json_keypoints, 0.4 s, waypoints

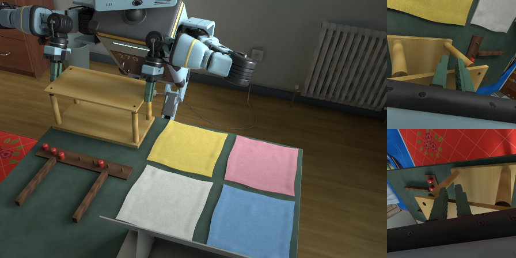R 435 -211 175, 48 3 -88, -88 -2 -48, 15. L 425 168 178, 47 1 -88, 88 0 47, 15. Base. Camera 1453 595 981, -74 -18 -65, -29 96 7
{"right": {"points": [377.5, -215.0, 280.4, 450.7, -211.0, 183.8, 420.1, -211.8, 166.9]}, "left": {"points": [368.4, 167.2, 284.2, 440.4, 168.5, 186.5, 409.3, 168.4, 170.0]}, "base": [0.0, 0.0, 0.000]}

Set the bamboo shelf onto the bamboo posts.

{"right": {"points": [377.0, -209.1, 275.3, 450.6, -202.2, 179.2, 419.9, -203.0, 162.0]}, "left": {"points": [366.8, 161.4, 278.7, 438.8, 158.9, 181.1, 407.8, 159.3, 164.5]}, "base": [0.2, 0.1, 0.000]}
